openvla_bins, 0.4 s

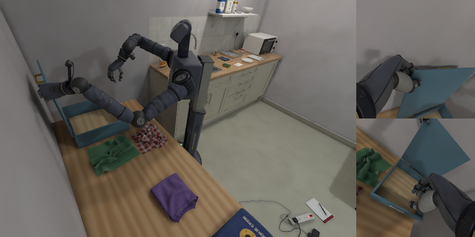R -412 -261 1137, -9 78 62, -79 33 -52, 21, tips 15 29 125, 21 64 126, 4 64 125, -13 65 122, -28 67 110. L -636 -141 828, -63 -1 78, 76 -20 61, 4, tips 16 -36 124, 22 -56 126, 4 -54 124, -12 -54 120, -28 -51 109. Base. Camera 1690, 9 -78 -62

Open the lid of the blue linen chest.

128 128 128 128 128 128 55 128 128 128 128 128 128 128 128 128 128 128 128 128 128 128 125 129 126 128 128 128 0 128 128 128 128 128 128 128 128 128 128 128 128 128 128 128 128 128 128
